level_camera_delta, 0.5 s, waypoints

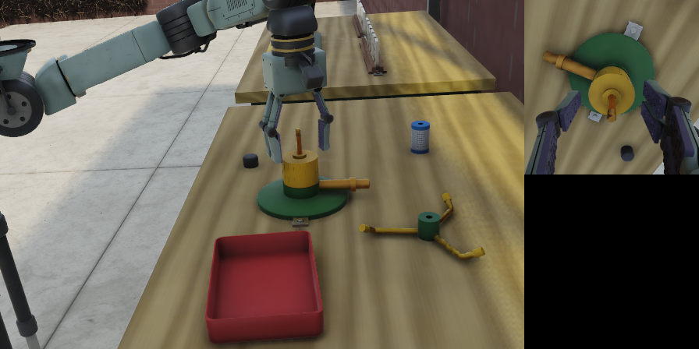R 30 335 851, 0 100 0, -95 0 -31, 72. Base. Camera 431, -3 41 91, 100 8 0

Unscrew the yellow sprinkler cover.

R500525500500500500498 B500500500
